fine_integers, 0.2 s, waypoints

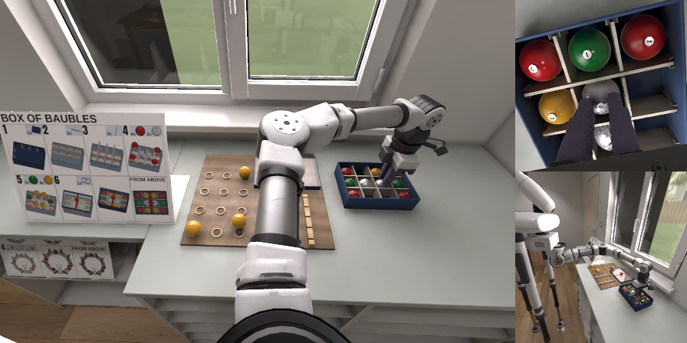R 808 -216 56, 0 0 -100, -97 -24 0, 15. Base. Head 16 45. Camera 248 22 559, 68 19 -71, 28 -96 0
80780,-21649,5618,-24740,19334,-74,1527,0,0,0,2790,7871

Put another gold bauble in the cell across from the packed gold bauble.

80752,-21553,6918,-24736,19328,-80,1528,-5,23,1,2795,7870
